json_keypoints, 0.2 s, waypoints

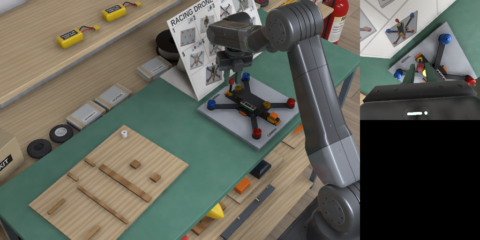R 622 -249 943, 0 -1 -100, -54 -84 1, 26. Base. Camera -73 733 2004, 47 -50 -73, -72 -70 1
{"arm": {"points": [622.3, -248.6, 1063.3, 634.6, -229.8, 943.2, 609.9, -268.8, 943.4]}, "base": [0.0, 0.0, 0.000]}

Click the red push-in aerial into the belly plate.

{"arm": {"points": [619.0, -248.0, 1100.3, 640.4, -215.4, 980.1, 598.0, -282.3, 980.5]}, "base": [0.1, 0.1, 0.000]}
